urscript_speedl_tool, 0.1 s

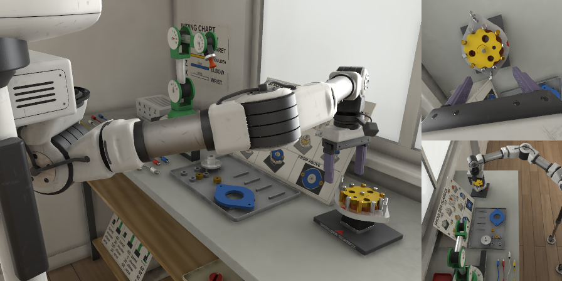R 325 406 841, 4 100 -7, -88 1 -47, 89. Base. Camera 538, 0 36 93, 100 0 0

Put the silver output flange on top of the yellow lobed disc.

speedl(in_tool([-0.248, -0.015, -0.018, 0.23, 0.46, -1.54]), a=5)
rq_move(142)
set_base([0.000, 0.000, 0.00])
